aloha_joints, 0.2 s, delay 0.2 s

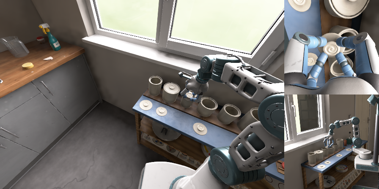R joints 43 -64 -1 111 5 57 78, 537 5 932, 24 4 -97, 47 -88 8, 37, tips 0 -28 156, 27 0 156, 0 27 155, -28 0 156. Torso joints 472. Base. Camera 18 181 1443, 66 15 -74, 22 -97 0
[0.753, -1.123, -0.021, 1.930, 0.085, 0.992, 1.359, 0.23, 0.000, -0.028, 0.156, 0.027, 0.000, 0.156, 0.000, 0.027, 0.155, -0.028, 0.000, 0.156, 0.472, 0.000, 0.000, 0.000]

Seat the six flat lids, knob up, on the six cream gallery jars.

[0.678, -0.909, 0.312, 1.495, -0.002, 1.311, 1.303, 0.14, 0.000, -0.022, 0.154, 0.017, 0.000, 0.152, 0.000, 0.017, 0.151, -0.017, 0.000, 0.152, 0.472, 0.000, 0.000, 0.000]
